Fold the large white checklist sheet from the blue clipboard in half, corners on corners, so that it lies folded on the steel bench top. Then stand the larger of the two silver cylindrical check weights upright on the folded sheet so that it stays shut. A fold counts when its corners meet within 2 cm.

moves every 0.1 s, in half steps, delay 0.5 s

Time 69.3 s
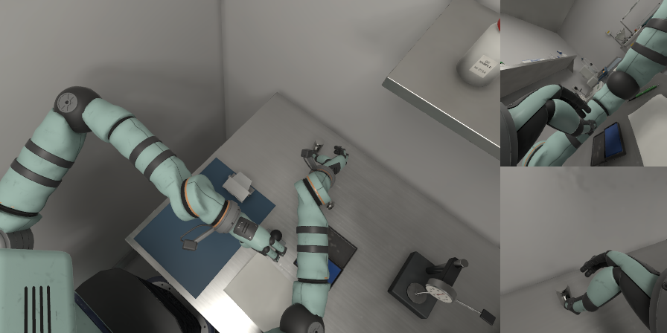C565 R564699353487562577599500516053t513506604i518572605m503572605e537683242 L522665279548586480422552535014t513474605i518448605m504448605e422631338

L510446528498492493500
L506464521499494496500
L501480509
hold
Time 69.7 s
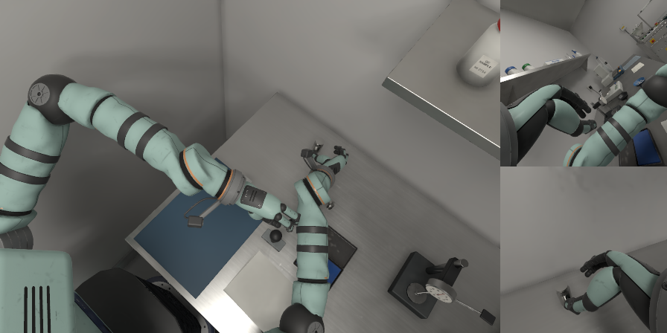C565 R564699353487562577599500516053t513506604i518572605m503572605e537683242 L526646290554582483422557525014t513474605i518448605m504448605e418622335

hold
hold
hold
hold
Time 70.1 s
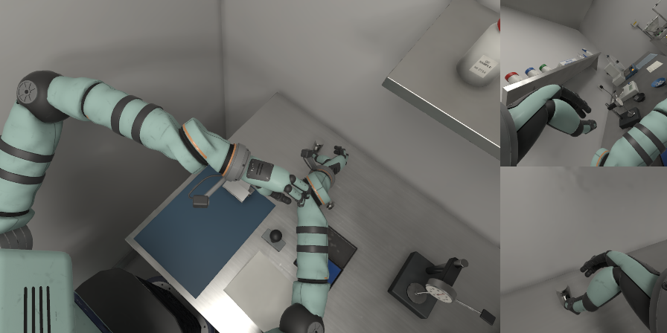C565 R564699353487562577599500516053t513506604i518572605m503572605e537683242 L529636296558580485423560521014t513474605i518448605m504448605e417621335

hold
L497500497
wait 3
Le508518507
L497498495e519550519
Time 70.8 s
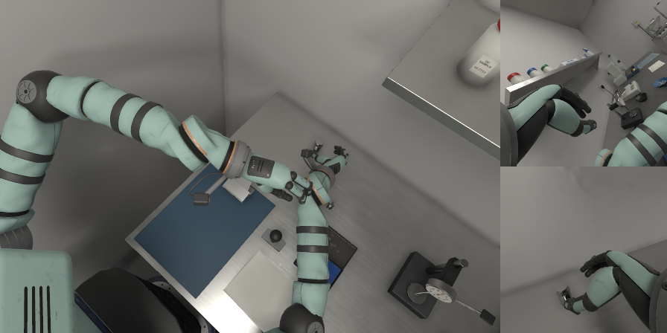C565 R564699353487562577599500516053t513506604i518572605m503572605e537683242 L529636296558580485423560521014t513474605i518448605m504448605e417621335

Re499492504 Le529580526
Le537596522
Le540598513
Le544598501
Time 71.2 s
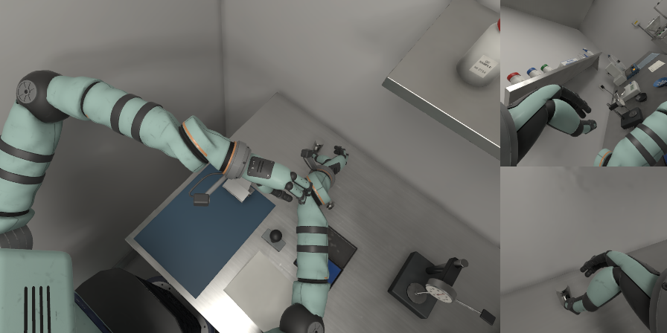C565 R564699353487562577599500516053t513506604i518572605m503572605e537683242 L529636296558580485423560521014t513474605i518448605m504448605e417622335

L499496497e547598490
Le552598477
Le553594465
Le555588453
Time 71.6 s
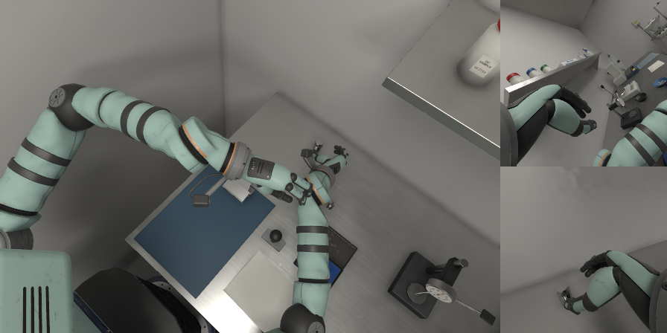C565 R564699353487562578599500516053t513506604i518572605m503572605e537682241 L529637296558580485423560521014t513474605i518448605m504448605e424640340

Le557580439
L497496497e554568429
Le535542448
hold
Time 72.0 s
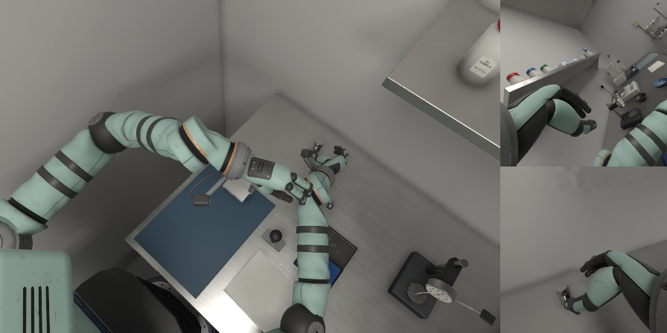C565 R564699353487562577599500516053t513506604i518572605m503572605e537682241 L529636296558580485423560521014t513474605i518448605m504448605e435660335

L496496499
hold
hold
R496514505t500503501i500498501m500499500 L488498517501492498500e486500517
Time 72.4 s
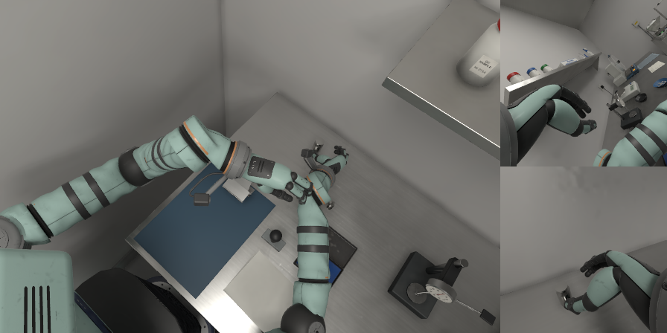C565 R565699353487562577599500516053t513506604i518572605m503572605e537682241 L529637296558580484423560520014t513474605i518448605m504448605e445674323

R494530511t500508500i500495500m500498499 L479500539501484498500e470500535
R493530517t500504500i500498500m500499500 L472502562499480497500e464506539
R493524521t500508500i500495500m500497500 L467504576499476496500
R493520523t500497500i500502500m500499500 L464504581499472496500
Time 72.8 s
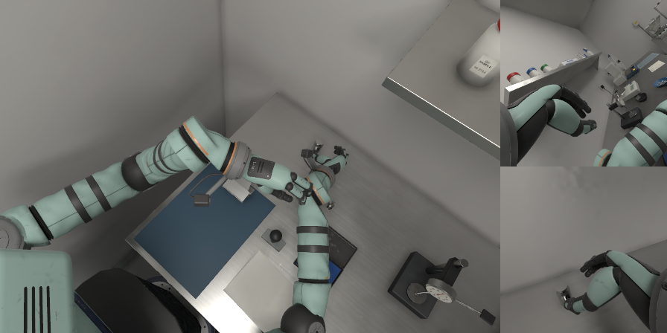C565 R564699353487562577599500516053t513506604i518572605m503572605e537683241 L529637296558580485423560521014t513474605i518448605m504448605e446675323

R493516523t500497500 L462502585501470496500
R493514521502500501500m500501500 L464502585501470496500
R495514517 L464504585501472496500e467520519
R495508509500500500500 L464506585501472496500
